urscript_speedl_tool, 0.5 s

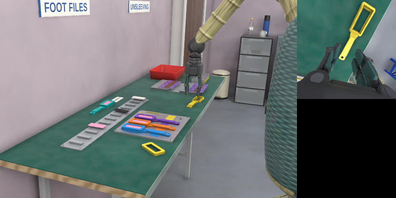R 237 427 1564, -1 100 0, 96 1 -29, 43. Camera 503, 1 29 96, 100 -3 0

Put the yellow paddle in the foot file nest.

speedl(in_tool([0.018, 0.007, 0.040, 0.01, -0.01, 0.28]), a=5)
rq_move(156)
